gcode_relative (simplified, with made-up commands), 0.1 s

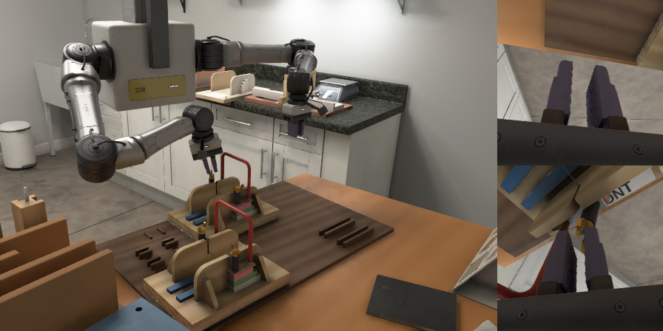R 340 51 174, 5 24 -97, -42 -88 -23, 12. L 378 374 250, 0 0 -100, 9 -100 0, 18. Base. Camera 1475 -659 698, -74 56 -36, 60 80 3

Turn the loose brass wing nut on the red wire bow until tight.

T1 G91 G1 X0.3 Y0.4 Z0.6 A-0.8 B-2.8 C11.9 S12.0
